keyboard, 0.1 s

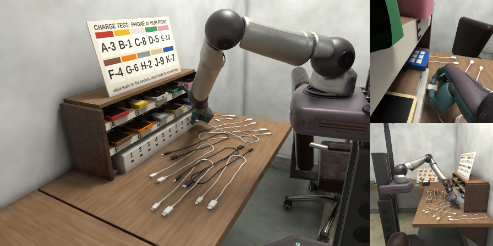R 24 455 1146, -37 86 34, 66 -1 75, 4, tips 14 33 106, 19 60 109, 7 45 62, -10 43 56, -22 42 51. Base. Camera 479, -2 37 93, 100 5 0

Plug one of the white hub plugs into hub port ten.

> a1 x4
